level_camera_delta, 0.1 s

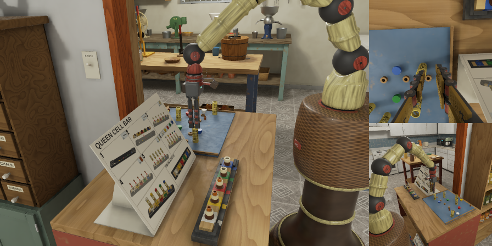R 27 480 1060, 0 100 -1, -30 -1 -95, 24. Base. Camera 595, -2 42 91, 100 4 0

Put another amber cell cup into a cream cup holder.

R482500557501500500500
